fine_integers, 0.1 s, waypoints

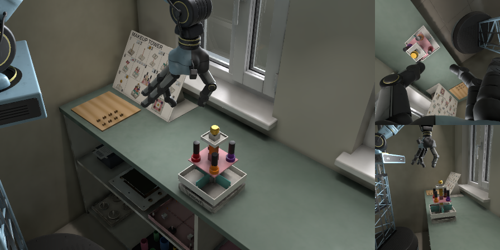R 563 -155 387, -3 1 -100, -94 35 4, 60, tips 0 -43 175, 30 123 159, 0 41 178, -30 122 159. Base. Camera 165 -1034 1009, 33 73 -59, 91 -41 0
56326,-15489,38731,17865,-25616,-481,6008,0,-4283,17533,3034,12270,15884,0,4054,17784,-3034,12246,15904,0,0,0

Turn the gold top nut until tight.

done
